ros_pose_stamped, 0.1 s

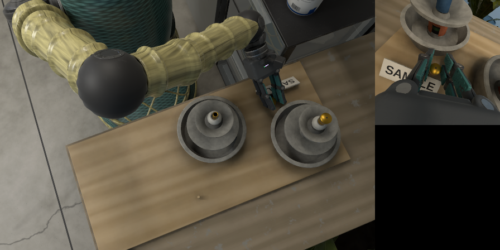R 476 351 855, 77 15 -62, 19 -98 0, 26. Camera 707 4 1800, -25 8 -97, 33 94 0
pose: {position: {x: 0.4756, y: 0.3508, z: 0.8552}, orientation: {x: -0.895, y: -0.085, z: -0.435, w: 0.043}}
gripper: {position: 0.0264}

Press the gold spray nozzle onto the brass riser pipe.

pose: {position: {x: 0.4762, y: 0.3464, z: 0.8650}, orientation: {x: -0.895, y: -0.085, z: -0.435, w: 0.043}}
gripper: {position: 0.0002}
